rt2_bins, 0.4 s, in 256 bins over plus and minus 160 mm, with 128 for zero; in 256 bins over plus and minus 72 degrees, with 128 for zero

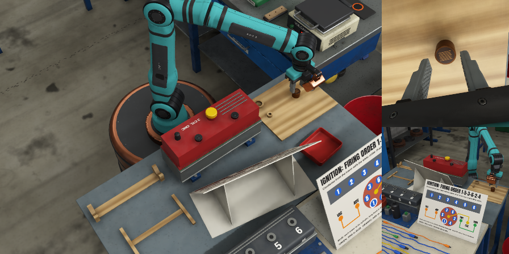R 539 343 64, 0 0 -100, 4 100 0, 42. Camera 1324 -681 1553, -49 31 -81, 61 79 -7

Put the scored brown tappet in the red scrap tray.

0 128 128 113 128 128 128 157
